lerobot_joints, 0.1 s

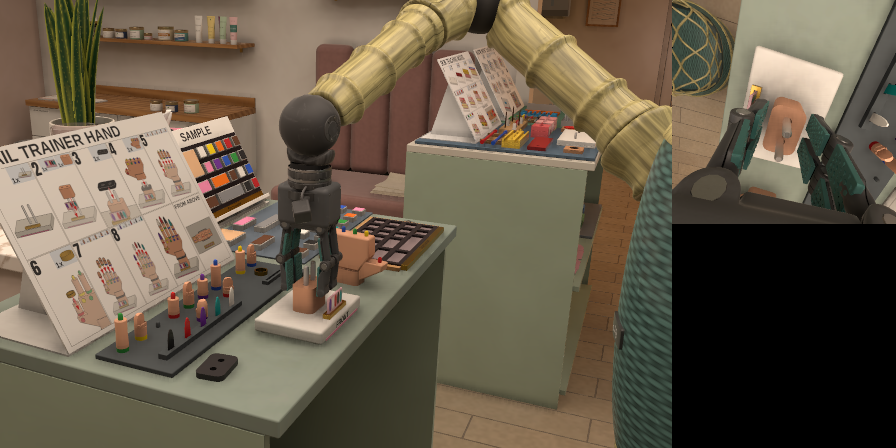R joints 131 34 53 117 -63 -67 -13, 630 -90 69, -1 0 -100, 98 -18 -1, 46. Torso joints 508. Camera 367 899 481, 21 -93 -30, -97 -23 2
{"j1.pos": 131.0, "j2.pos": 34.1, "j3.pos": 53.2, "j4.pos": 117.1, "j5.pos": -63.1, "j6.pos": -67.1, "j7.pos": -13.2, "grip.pos": 41, "t1.pos": 507.6}

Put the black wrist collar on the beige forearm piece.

{"j1.pos": 131.9, "j2.pos": 34.6, "j3.pos": 54.5, "j4.pos": 116.4, "j5.pos": -61.7, "j6.pos": -69.0, "j7.pos": -13.9, "grip.pos": 41, "t1.pos": 507.9}
